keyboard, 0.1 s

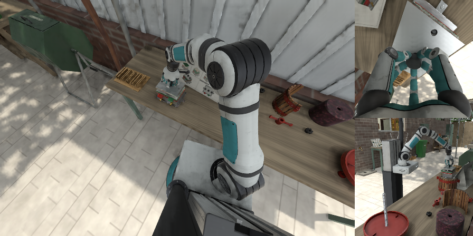R -47 628 575, -13 98 17, -79 1 -61, 30, tips 0 -23 146, 23 -7 146, 14 19 146, -14 18 146, -22 -7 146. Base. Camera 778, 0 90 43, 100 0 0

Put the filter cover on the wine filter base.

> f5 x15
